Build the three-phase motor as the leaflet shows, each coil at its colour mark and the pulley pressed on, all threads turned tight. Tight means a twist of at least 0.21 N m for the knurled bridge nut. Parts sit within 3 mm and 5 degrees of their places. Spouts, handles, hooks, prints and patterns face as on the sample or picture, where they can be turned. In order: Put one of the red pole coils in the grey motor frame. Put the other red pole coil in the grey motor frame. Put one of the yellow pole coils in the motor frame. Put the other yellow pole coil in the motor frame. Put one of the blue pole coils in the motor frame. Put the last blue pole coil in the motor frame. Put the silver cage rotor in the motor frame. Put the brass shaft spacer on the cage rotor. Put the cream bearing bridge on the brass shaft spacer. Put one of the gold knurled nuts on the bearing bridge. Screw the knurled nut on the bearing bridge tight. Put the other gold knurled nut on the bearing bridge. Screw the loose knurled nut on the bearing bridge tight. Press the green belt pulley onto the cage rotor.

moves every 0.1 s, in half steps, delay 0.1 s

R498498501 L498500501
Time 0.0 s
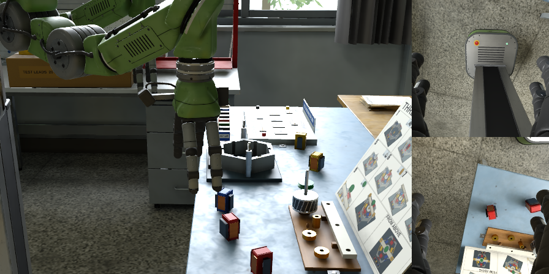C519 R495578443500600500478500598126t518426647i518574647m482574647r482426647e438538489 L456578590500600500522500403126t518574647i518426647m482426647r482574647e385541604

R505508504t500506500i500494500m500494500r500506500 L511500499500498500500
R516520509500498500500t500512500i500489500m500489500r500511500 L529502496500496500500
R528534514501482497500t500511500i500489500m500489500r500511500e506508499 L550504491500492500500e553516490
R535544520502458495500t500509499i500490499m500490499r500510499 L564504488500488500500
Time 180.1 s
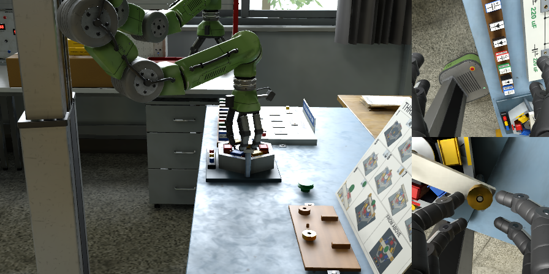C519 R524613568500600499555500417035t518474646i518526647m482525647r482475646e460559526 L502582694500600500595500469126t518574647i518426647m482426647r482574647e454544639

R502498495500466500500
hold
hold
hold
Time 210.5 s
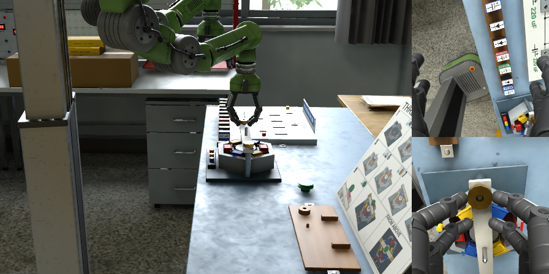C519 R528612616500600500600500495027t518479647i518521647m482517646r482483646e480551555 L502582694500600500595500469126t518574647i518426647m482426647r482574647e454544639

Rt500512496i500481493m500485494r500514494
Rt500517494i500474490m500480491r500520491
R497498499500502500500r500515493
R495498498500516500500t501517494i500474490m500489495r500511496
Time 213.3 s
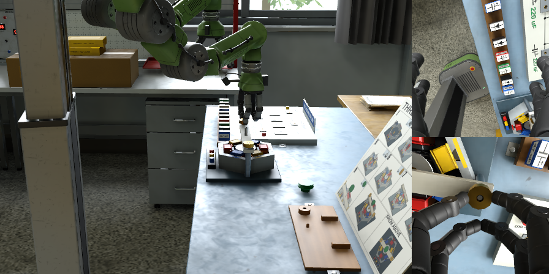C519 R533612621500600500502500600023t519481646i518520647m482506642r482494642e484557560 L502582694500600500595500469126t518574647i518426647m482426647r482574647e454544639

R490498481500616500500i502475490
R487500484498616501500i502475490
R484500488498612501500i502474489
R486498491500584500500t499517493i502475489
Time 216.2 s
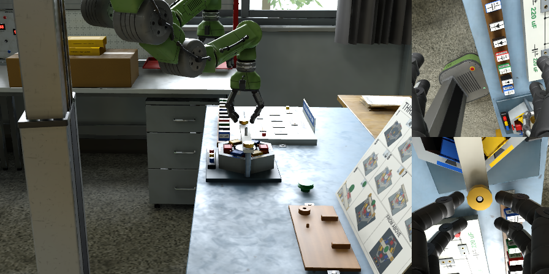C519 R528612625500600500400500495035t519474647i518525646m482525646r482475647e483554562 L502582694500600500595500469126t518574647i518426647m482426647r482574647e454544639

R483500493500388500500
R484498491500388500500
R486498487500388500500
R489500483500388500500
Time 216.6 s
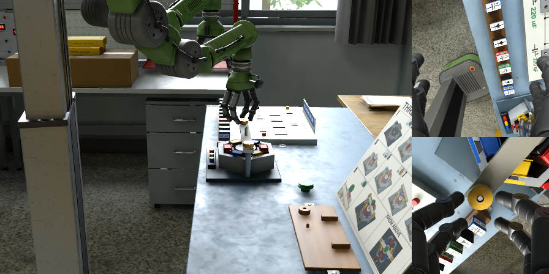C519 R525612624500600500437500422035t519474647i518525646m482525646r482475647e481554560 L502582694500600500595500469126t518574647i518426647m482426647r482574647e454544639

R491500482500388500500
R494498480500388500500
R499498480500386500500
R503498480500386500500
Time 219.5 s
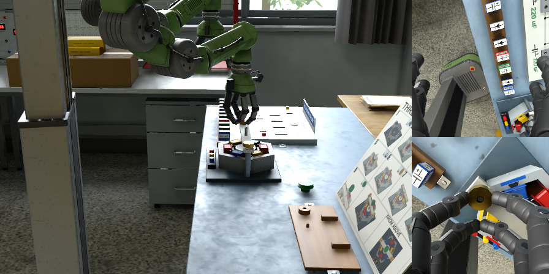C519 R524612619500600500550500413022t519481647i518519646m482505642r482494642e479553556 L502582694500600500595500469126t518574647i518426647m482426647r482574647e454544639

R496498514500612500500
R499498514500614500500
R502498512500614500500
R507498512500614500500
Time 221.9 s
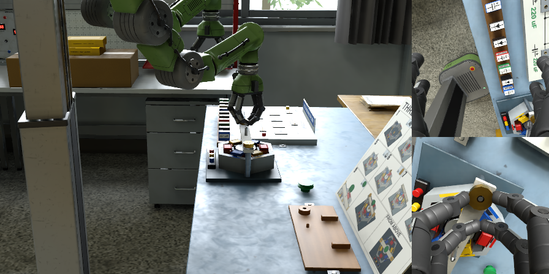C519 R529613617500600500594500535022t519482647i518520646m482505642r482494642e482560557 L502582694500600500595500469126t518574647i518426647m482426647r482574647e454544639

hold
R501498497500500500500
hold
Rt500513495i500481493m500493496r500507496
R499498498500498500500t500504499i500493498m500497499r500502499
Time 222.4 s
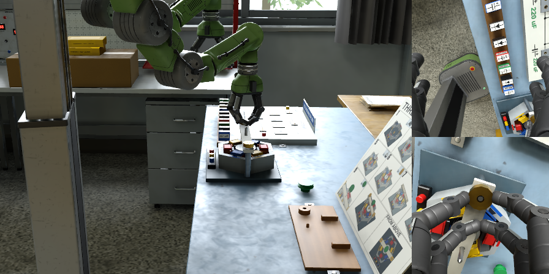C519 R529613617500600500594500533022t519482647i518520647m482505642r482494642e482560557 L502582694500600500595500469126t518574647i518426647m482426647r482574647e454544639

R501498497500496500500t500499500i500501500m500501500r500499500
R501500497500488500500t500499500r500499500
R502500499500476500500t500499499i500502500m500502500r500499500
R505498502500456500500t500499500i500502500m500502500r500498500
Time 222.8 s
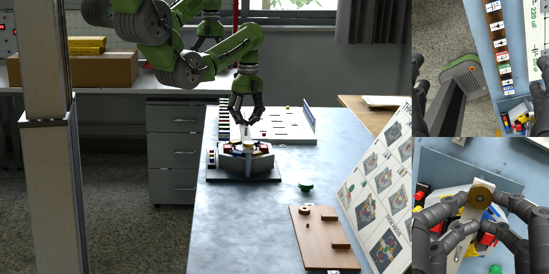C519 R530613617500600500591500542027t519479647i518522647m482507642r482492643e482560557 L502582694500600500595500469126t518574647i518426647m482426647r482574647e454544639

R506498503500436500500t500495500i500506500m500508501r500492501
R508498507502414499500t500493500m500514503r500487503
R507498510502398499500t499495500i500502500m500514503r500487503
R507498512500392500500t499500500m500511503
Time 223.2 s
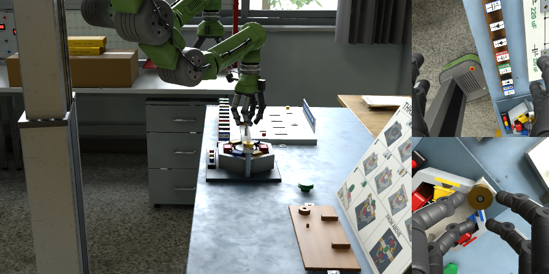C519 R532613619500600500549500587038t519473647i518526647m482519645r482481645e484558559 L502582694500600500595500469126t518574647i518426647m482426647r482574647e454544639

R503498514500390500500t500502500r500495502
R499498514500390500500r500497501
R494498514500390500500
R491498514502390499500m500501500
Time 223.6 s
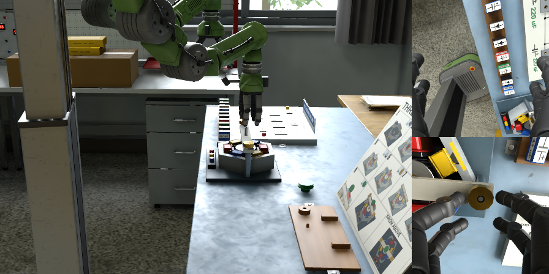C519 R532613622499600499469500595035t519475647i518526647m482524646r482476647e485555562 L502582694500600500595500469126t518574647i518426647m482426647r482574647e454544639

R490498512502390499500m500501500r500499500
R487498509500390500500
R486498508500390500500
R483500502500390500500
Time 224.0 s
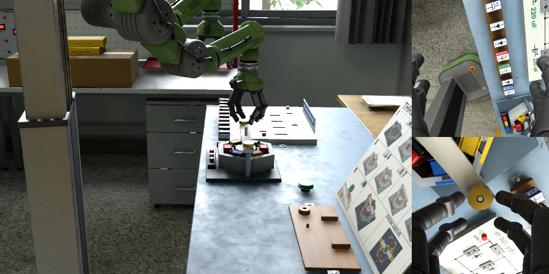C519 R530613625500600500409500541035t519475647i518526647m482525647r482475647e484554563 L502582694500600500595500469126t518574647i518426647m482426647r482574647e454544639

R482500500500390500500
R480498497502390499500
R481498494503390501500
R484498491500390500500
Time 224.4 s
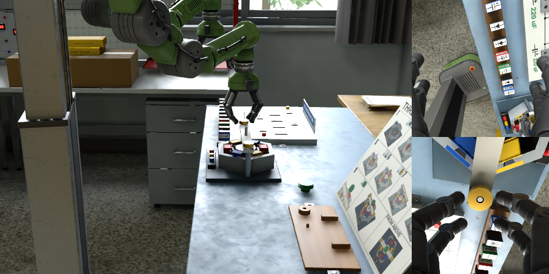C519 R526613625500600500408500460035t519475647i518526647m482525647r482475647e482554562 L502582694500600500595500469126t518574647i518426647m482426647r482574647e454544639

R486498487500390500500
R487500484500390500500
R492500484500390500500
R495498482500392500500
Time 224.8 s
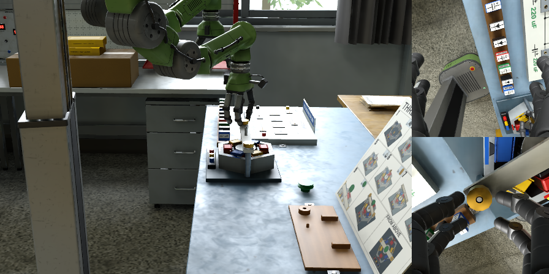C519 R524613622500600500468500405035t519475647i518526647m482525647r482475647e480554559 L502582694500600500595500469126t518574647i518426647m482426647r482574647e454544639

R497498481500390500500
R500498482500390500500
R504498482500390500500
R507498483502390499500
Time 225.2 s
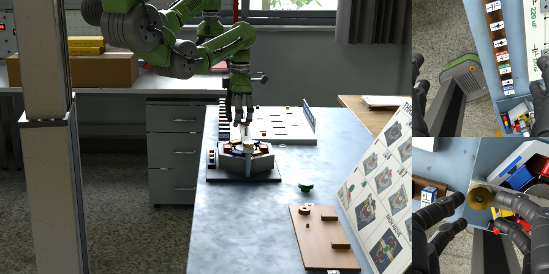C519 R524612619500600500549500413035t519475647i518526647m482525647r482475647e479553556 L502582694500600500595500469126t518574647i518426647m482426647r482574647e454544639

R509500484500394500500
R510500488500412500500
R506498494500438500500
R503498496500468500500
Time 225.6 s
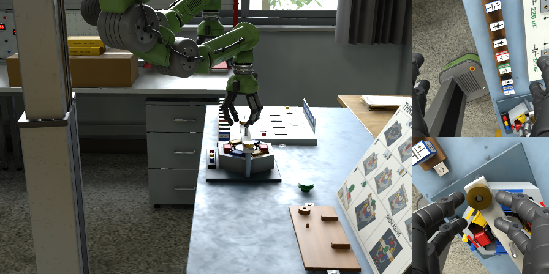C519 R526613617500600500592500460035t519475647i518526647m482525647r482475647e479552555 L502582694500600500595500469126t518574647i518426647m482426647r482574647e454544639

R501498497500488500500
hold
hold
Rt500503500i500497500m500497500r500503500
Rt500506500i500495500m500495500r500505500
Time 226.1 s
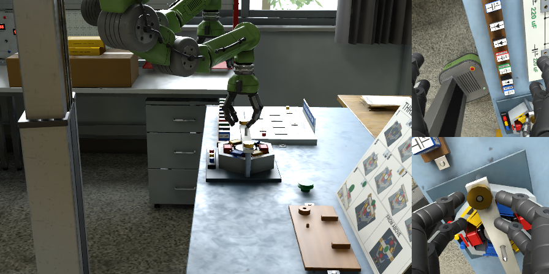C519 R526613617500600500594500465034t519475647i518525647m482525647r482475647e479552555 L502582694500600500595500469126t518574647i518426647m482426647r482574647e454544639

Ri500495500r500505500
Rt500506500i500495500m500495500r500505500
R499498498t500501500i500495500m500495500r500505500
Ri500499500m500495500r500505500
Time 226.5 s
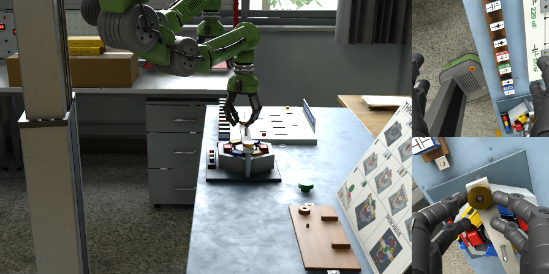C519 R526613617500600500594500465025t519480647i518521647m482519647r482481647e479552555 L502582694500600500595500469126t518574647i518426647m482426647r482574647e454544639

Rt500500499m500495500r500505500
Rm500495500r500505500
Rm500495500r500506500
Rm500495500r500506500
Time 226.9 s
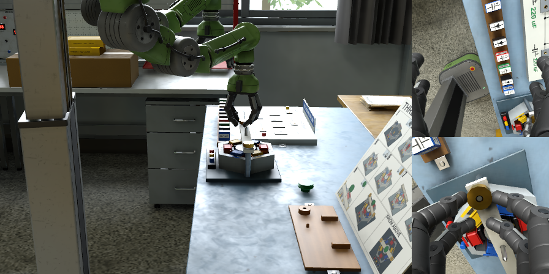C519 R526613617500600500594500465026t519479647i518521647m482513647r482487647e480552555 L502582694500600500595500469126t518574647i518426647m482426647r482574647e454544639

Rm500495500r500506500
Rm500495500r500506500
Rm500495500r500505500
Rt500507498i500489497m500491496r500509496
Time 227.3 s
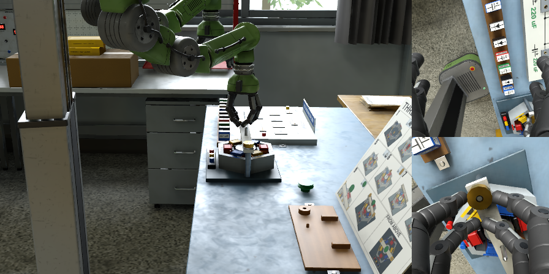C519 R526613617500600500594500465026t519479647i518521647m482507647r482494647e480552555 L502582694500600500595500469126t518574647i518426647m482426647r482574647e454544639

Rt500522491i500469485m500472483r500528482
Rt500534482i500454470m500459466r500542465
R497498499500502500500t500537478i500451464m500456461r500544460
R497498499502512499500i500451464m500456461r500544460
R496496500502526499500m500456462
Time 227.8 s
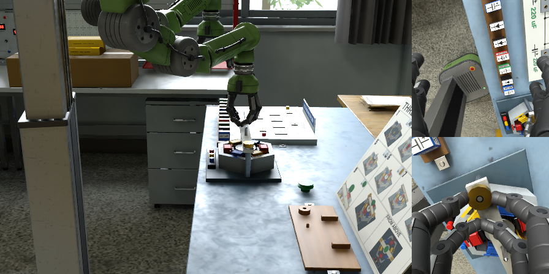C519 R526613617500600500592500461021t519482646i518518646m482505645r482496645e479552555 L502582694500600500595500469126t518574647i518426647m482426647r482574647e454544639

R492496502500546500500r500544461
R491496505500568500500
R490496507500588500500
R490496512500604500500
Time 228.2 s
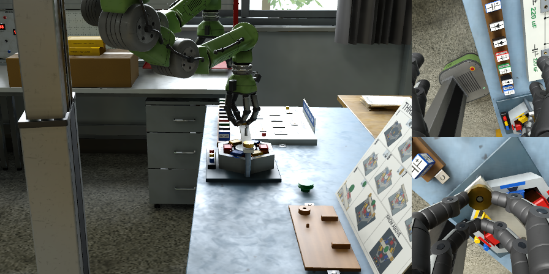C519 R524613618499600500564500423021t519482646i518518646m482505645r482496645e479553556 L502582694500600500595500469126t518574647i518426647m482426647r482574647e454544639

R493498513502610499500
R496498514502612499500
R500496516500612500500
R503496514500614500500
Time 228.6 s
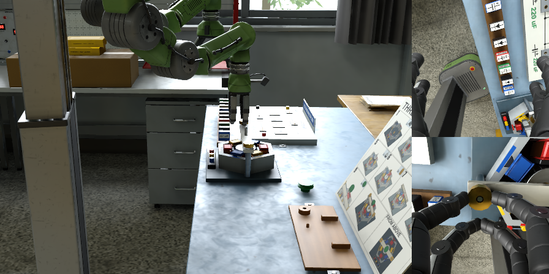C519 R523613622499600500485500401021t519482646i518518646m482505645r482496645e480554559 L502582694500600500595500469126t518574647i518426647m482426647r482574647e454544639

R507498512500612500500
R510498510499612498500
R512496510499612498500
R514496506500612500500
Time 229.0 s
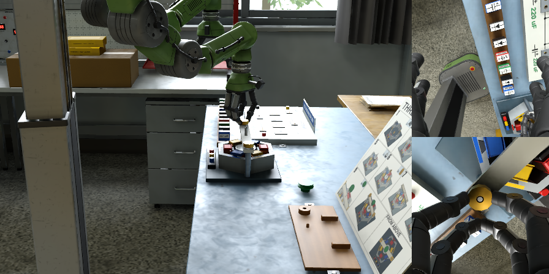C519 R526613625499600500416499446021t519482646i518518646m482505645r482496645e482554562 L502582694500600500595500469126t518574647i518426647m482426647r482574647e454544639

R516496500500612500500
R515498499499612498500
R516498496499612498500
R516496492500612500500
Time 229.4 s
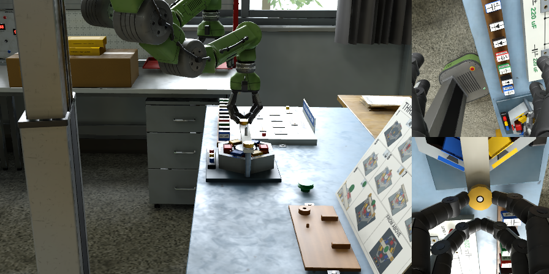C519 R529613625500600500404500527021t519482646i518518646m482505645r482496645e484554563 L502582694500600500595500469126t518574647i518426647m482426647r482574647e454544639

R514496488500612500500
R510496485499612498500
R508496482499612498500
R506496481500610500500
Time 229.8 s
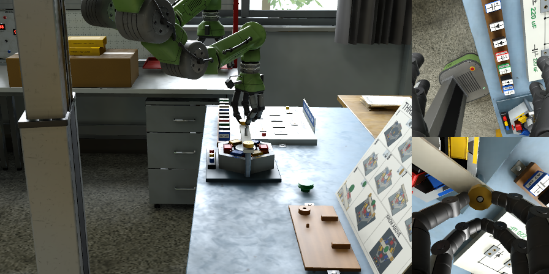C519 R532613623500600500457500590021t519482646i518518646m482505645r482496645e485555562 L502582694500600500595500469126t518574647i518426647m482426647r482574647e454544639

R502498483500600500500
R499496485500586500500
R497496486500572500500
R496498488500560500500
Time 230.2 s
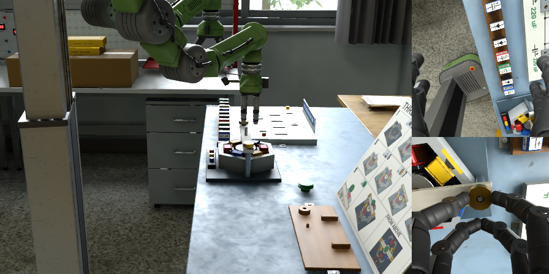C519 R532613620500600500521500598021t518482646i518518646m482505645r482496645e484557560 L502582694500600500595500469126t518574647i518426647m482426647r482574647e454544639

R495496491500550500500
R496496493500540500500
R496496493500534500500
R496496493500530500500
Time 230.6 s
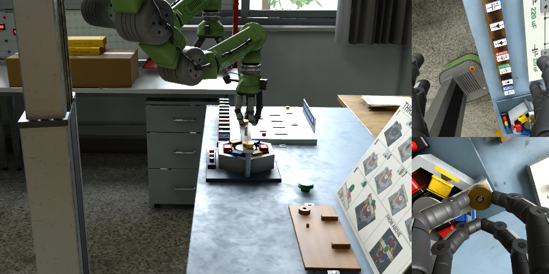C519 R532613619500600500551500586021t518482646i518518646m482505645r482496645e483558559 L502582694500600500595500469126t518574647i518426647m482426647r482574647e454544639

R497496495501528502500
R497496495501524502500
R497496495500522500500
R497496495500520500500
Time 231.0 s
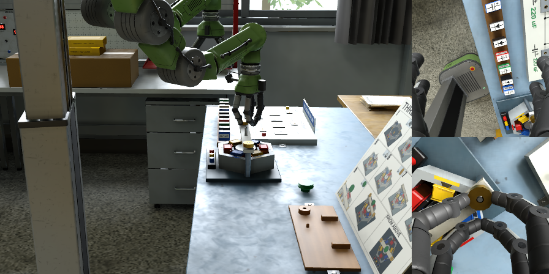C519 R531613618500600500565500576021t517482646i518518646m482505645r482496645e483559558 L502582694500600500595500469126t518574647i518426647m482426647r482574647e454544639

R498496496500514500500
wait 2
Rt501528486i499459476m500464474r500536473
Rt501510496i500484494m500486493r500514493
R498494496t500499500i500500501m500500501r500500501
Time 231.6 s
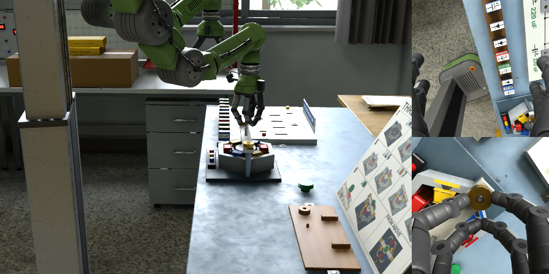C519 R531613618500600500569500573022t517481646i518519646m482505645r482496645e483559558 L502582694500600500595500469126t518574647i518426647m482426647r482574647e454544639

R498492496t500499500i500501500m500501500r500499500
R498486496t500499499i500501499m500501499r500499499
R500480496t500499500i500501499m500501499r500499499
R510476485t501495500i500505500m500506500r500494500
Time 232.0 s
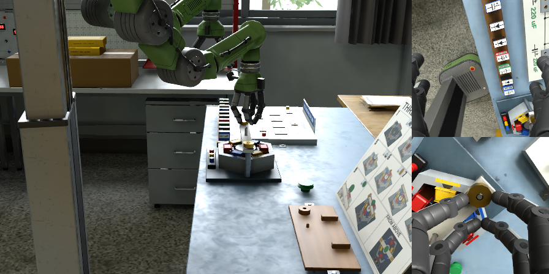C519 R531610618500600500569500572026t517479646i518521646m482508645r482493646e483558558 L502582694500600500595500469126t518574647i518426647m482426647r482574647e454544639

R526478472t501489501i500510501m500519501r500482501
R551490450500494500500t501491501i500508500m500519501r500480501
R570504431500486500500t501496501i500503500
R578516417500478500500t501501500
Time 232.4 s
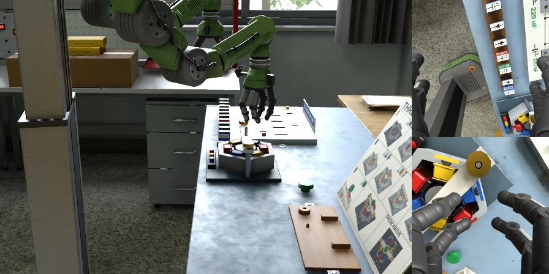C519 R542608608500600500566500575044t518469647i518529647m482526646r482475647e487558555 L502582694500600500595500469126t518574647i518426647m482426647r482574647e454544639

R578522408500474500500m500503500
R569526400500470500500
R555530396499470498500t500501500
R544534391499470498500
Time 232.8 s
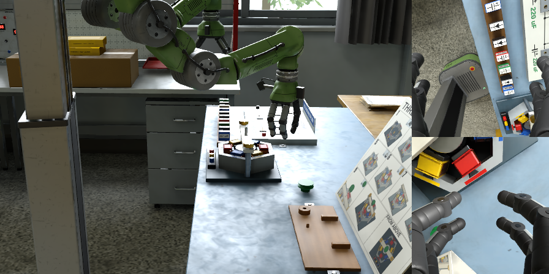C519 R557614587499600501548500588041t519471647i518528647m482528647r482472647e492559546 L502582694500600500595500469126t518574647i518426647m482426647r482574647e454544639

R535536388499472498500
R525536394499478498500
R519532404499482498500
R512526421
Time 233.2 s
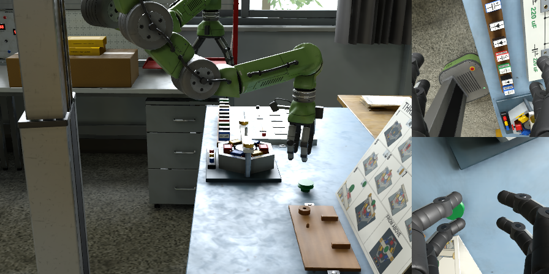C519 R564622564500600501532500595041t519472647i518528647m482529647r482472647e492562537 L502582694500600500595500469126t518574647i518426647m482426647r482574647e454544639

R507520442499496498500
R504512461
R501508477498500501500
R501502488
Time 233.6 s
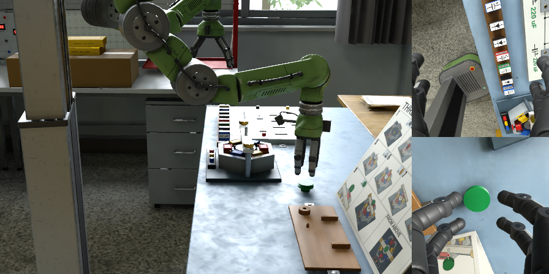C519 R565626555499600500530500595041t519472647i518528647m482529647r482472647e491563533 L502582694500600500595500469126t518574647i518426647m482426647r482574647e454544639

R500500496
hold
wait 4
R498498501
hold
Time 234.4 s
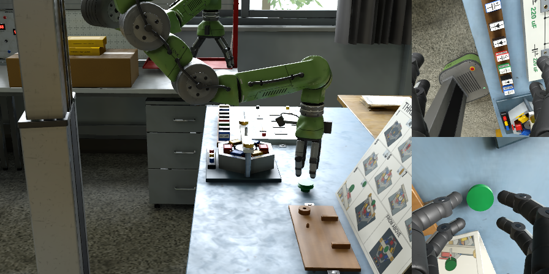C519 R566626555499600500530500595041t519472647i518528647m482529647r482472647e492562534 L502582694500600500595500469126t518574647i518426647m482426647r482574647e454544639

hold
hold
R498516496
R498534496501500497500
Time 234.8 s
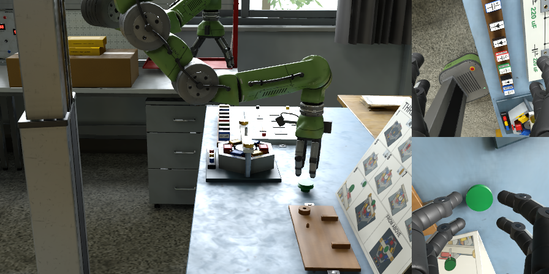C519 R566627555499600500530500595041t519472647i518528647m482529647r482472647e492563534 L502582694500600500595500469126t518574647i518426647m482426647r482574647e454544639

R498540496
R498538496
R499530498
R497520499
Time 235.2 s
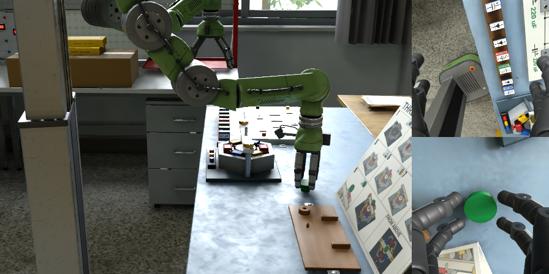C519 R566636554500600500530500595041t519472647i518528647m482529647r482472647e492563533 L502582694500600500595500469126t518574647i518426647m482426647r482574647e454544639

R499508498
hold
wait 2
Rt500506500i500494500m500495500r500506500
Rt500511500i500489500m500489500r500512500
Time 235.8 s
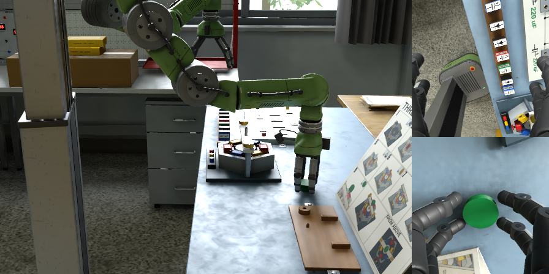C519 R566637554500600500530500595040t519472647i518528647m482528647r482472647e492563533 L502582694500600500595500469126t518574647i518426647m482426647r482574647e454544639

Rt500512500i500488500m500488500r500512500
Rt500504499i500494498m500495499r500506498
Rt500512495i500481492m500483493r500517492
Rt500521489i500468483m500470485r500530484
